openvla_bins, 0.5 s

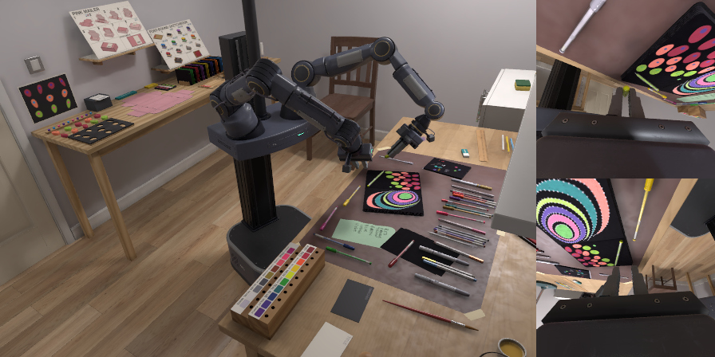R 338 -49 1377, 41 42 81, -89 -2 46, 20. L 491 -99 1516, -63 70 32, 12 50 -86, 10. Base. Camera 820, -10 -85 -51

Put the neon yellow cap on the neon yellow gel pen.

159 147 161 171 164 154 46 132 129 116 122 73 95 1 128 128 128
